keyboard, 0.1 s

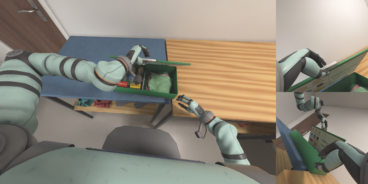R 216 464 186, -48 65 60, -41 -76 50, 20, tips 13 23 104, 18 55 105, 3 56 105. L 33 283 313, 60 70 39, -13 57 -81, 14, tips 12 -25 105, 17 -52 105, 4 -52 105. Base. Head 6 54. Camera 1341, -1 88 47, 100 1 0

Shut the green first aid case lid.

R> d8 r1 w1 q3 x1 L> a1 f7 s7 i2 x2
